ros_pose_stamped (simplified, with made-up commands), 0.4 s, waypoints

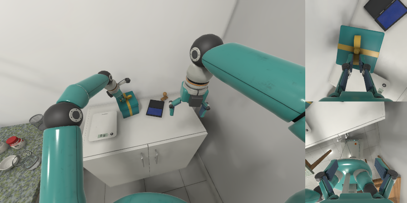R 427 -100 352, 0 0 -100, 0 -100 0, 96. L 701 244 151, 36 -13 -92, -76 -61 -21, 15. Camera 142 5 700, 70 5 -71, 7 -100 0
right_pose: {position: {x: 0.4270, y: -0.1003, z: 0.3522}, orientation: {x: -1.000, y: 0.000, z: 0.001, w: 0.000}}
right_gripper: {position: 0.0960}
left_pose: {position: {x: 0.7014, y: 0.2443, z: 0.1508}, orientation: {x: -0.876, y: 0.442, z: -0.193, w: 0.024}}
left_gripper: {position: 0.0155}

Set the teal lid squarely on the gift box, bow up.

right_pose: {position: {x: 0.4272, y: -0.1003, z: 0.3521}, orientation: {x: -1.000, y: 0.000, z: 0.000, w: 0.000}}
left_pose: {position: {x: 0.7120, y: 0.2414, z: 0.1422}, orientation: {x: -0.880, y: 0.444, z: -0.170, w: 0.021}}
left_gripper: {position: 0.0088}
